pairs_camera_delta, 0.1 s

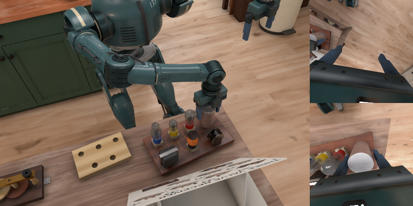R 203 36 1002, 6 65 76, 91 -36 23, 70. L 381 -270 973, 7 65 76, 83 -46 31, 110. Base. Camera 884, -7 -65 -76

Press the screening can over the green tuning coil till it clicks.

R: position x=-2 y=-18 z=-21 | L: position x=+0 y=+0 z=+0
